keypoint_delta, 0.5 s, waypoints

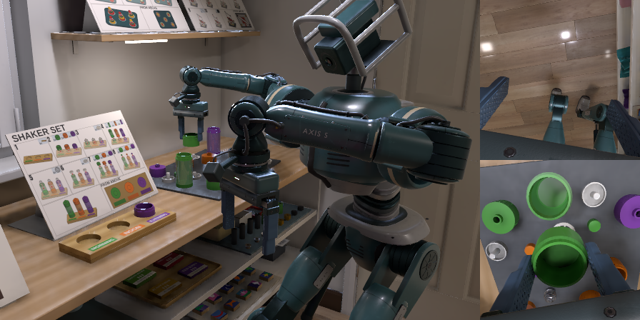R -164 390 1617, 0 100 1, -94 0 34, 57. L 18 359 771, 0 100 0, -57 0 82, 110. Base. Camera 558, 0 28 96, 100 -1 0

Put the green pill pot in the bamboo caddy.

R426512316489501502508501495 L500500500 B500500500
